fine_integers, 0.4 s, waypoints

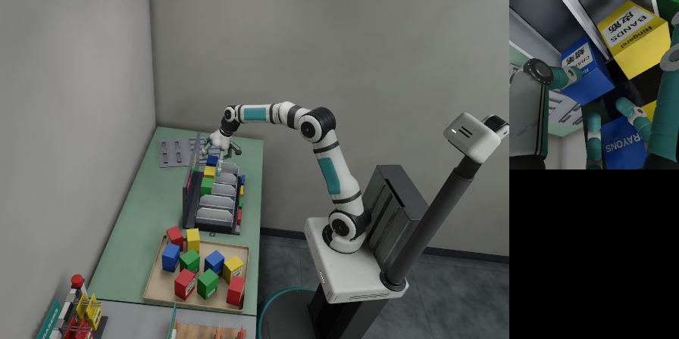R 497 -500 172, 30 -6 -95, 93 -19 31, 56, tips 0 -36 147, 111 -36 131, 22 30 147, -21 29 146, -110 -36 132. Base. Camera 654 774 1228, -21 -73 -65, -98 16 13
49671,-49982,17177,22364,18217,2864,5634,0,-3610,14678,11093,-3585,13107,2161,2985,14703,-2079,2884,14631,-10999,-3557,13189,0,0,0

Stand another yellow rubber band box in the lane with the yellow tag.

49881,-46426,19436,22335,18505,2689,5809,0,-3710,14678,11264,-3716,12938,2117,2910,14692,-2179,2984,14731,-11298,-3691,12900,0,3,1
